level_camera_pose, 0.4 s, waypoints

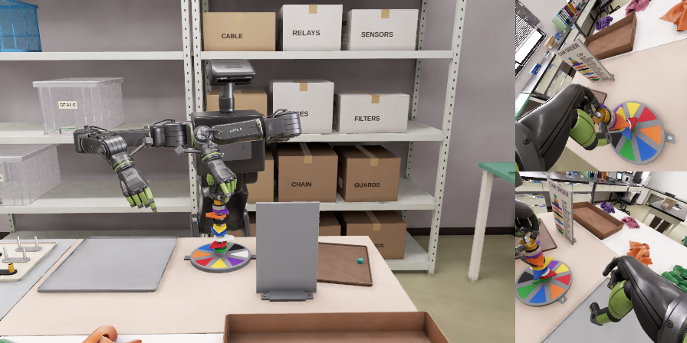R -324 441 1205, 34 93 15, 42 0 -91, 40, tips 15 9 115, 15 85 116, 6 44 74, -10 40 66, -21 39 60. L -125 447 1258, 0 100 -1, -64 1 77, 16, tips 17 -25 106, 17 -68 107, 6 -44 72, -10 -40 64, -21 -39 58. Base. Camera 642, 0 26 96, 100 0 0
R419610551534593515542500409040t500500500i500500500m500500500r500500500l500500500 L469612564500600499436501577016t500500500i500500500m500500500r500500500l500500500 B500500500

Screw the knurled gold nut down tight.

Ri500499501 L469612565500600499444501583001t501488496i502513494m500500496r500500497l501499496
